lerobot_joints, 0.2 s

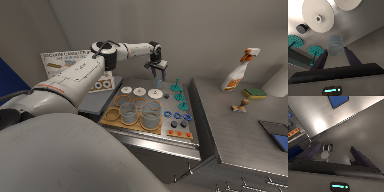R joints -22 132 35 107 -51 84 -138, 400 -300 245, 0 0 -100, -11 -99 0, 128. L joints 96 34 -109 42 -78 59 9, 720 388 80, 40 1 -91, -2 100 0, 71. Torso joints 353. Base. Head 40 42. Camera 134 54 479, 57 48 -67, 64 -76 0
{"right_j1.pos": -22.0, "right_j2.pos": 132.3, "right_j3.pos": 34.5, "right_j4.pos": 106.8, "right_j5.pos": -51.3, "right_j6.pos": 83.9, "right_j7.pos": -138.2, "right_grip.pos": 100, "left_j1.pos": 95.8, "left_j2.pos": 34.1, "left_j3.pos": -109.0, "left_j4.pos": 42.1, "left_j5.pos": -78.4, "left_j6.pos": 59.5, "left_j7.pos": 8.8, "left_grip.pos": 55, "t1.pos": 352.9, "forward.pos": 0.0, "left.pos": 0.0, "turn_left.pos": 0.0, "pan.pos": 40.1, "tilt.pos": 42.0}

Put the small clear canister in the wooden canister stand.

{"right_j1.pos": -21.9, "right_j2.pos": 132.2, "right_j3.pos": 34.5, "right_j4.pos": 106.8, "right_j5.pos": -51.4, "right_j6.pos": 83.9, "right_j7.pos": -138.2, "right_grip.pos": 100, "left_j1.pos": 98.2, "left_j2.pos": 35.0, "left_j3.pos": -108.2, "left_j4.pos": 43.0, "left_j5.pos": -78.0, "left_j6.pos": 62.1, "left_j7.pos": 6.5, "left_grip.pos": 48, "t1.pos": 353.0, "forward.pos": -0.1, "left.pos": 0.0, "turn_left.pos": 0.0, "pan.pos": 40.0, "tilt.pos": 42.0}
